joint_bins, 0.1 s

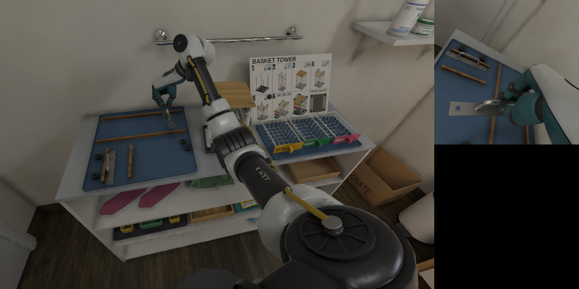R joints 58 27 70 56 -99 -44, 625 -339 209, 6 10 -99, 67 74 12, 0, tips 15 42 124, 25 49 125, 6 50 124, -10 43 56, -22 42 51. Torso joints 306. Base. Head -43 43. Camera 85 -61 627, 49 -50 -72, -68 -73 4

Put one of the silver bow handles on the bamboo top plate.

132 135 125 133 125 128 0 128 128 128 128 128 128 128 128 128 128 128 128 128 128 128 128 128 128 128 128 128
